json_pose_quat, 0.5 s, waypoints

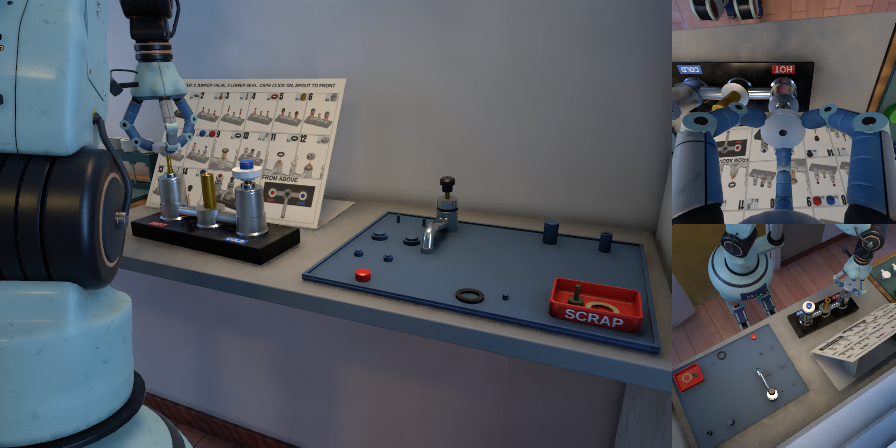R 360 282 156, 0 0 -100, 52 85 0, 42, tips 0 -30 133, 24 15 133, -25 14 132. Base. Camera -257 -404 308, 83 46 -32, 48 -88 -2
{"arm": {"position": [0.360, 0.282, 0.156], "rotation": [0.001, 0.270, 0.963, 0.001], "gripper": 0.042, "thumb": [0.000, -0.030, 0.133], "index": [0.024, 0.015, 0.133], "middle": [-0.025, 0.014, 0.132]}, "base": [0.000, 0.000, 0.000]}

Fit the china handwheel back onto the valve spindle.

{"arm": {"position": [0.360, 0.282, 0.147], "rotation": [0.001, 0.270, 0.963, 0.002], "gripper": 0.027, "thumb": [0.000, -0.023, 0.130], "index": [0.015, 0.009, 0.129], "middle": [-0.016, 0.009, 0.128]}}
